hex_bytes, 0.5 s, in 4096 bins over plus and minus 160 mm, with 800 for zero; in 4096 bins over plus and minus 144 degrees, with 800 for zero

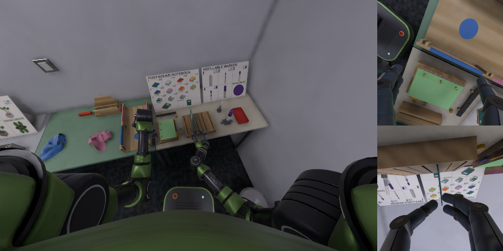R 63 774 425, -22 17 96, -97 0 -23, 7, tips 0 -13 146, 12 12 146, -12 12 146. L -265 747 438, 0 100 0, -55 0 83, 126, tips 0 75 145, 12 -74 147, -12 -74 147. Base. Head 2 58. Camera 1648, 0 85 52, 100 0 0

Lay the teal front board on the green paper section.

803806930800807801F1C800800800800800800800800800800800800800800800000800800800800800800800800800800800800800800
